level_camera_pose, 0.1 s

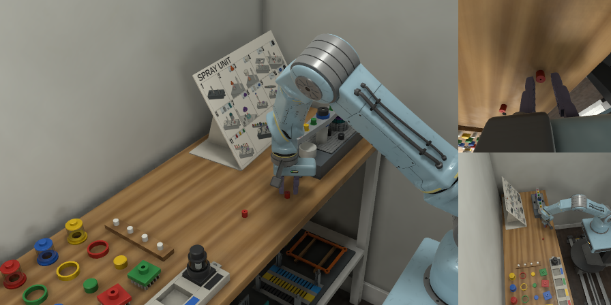R 108 781 1059, -1 100 1, 100 1 -8, 25. Base. Camera 807, -2 53 85, 100 4 0
R527695515499600501600501492025 B500500500

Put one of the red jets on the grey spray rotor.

R527698515
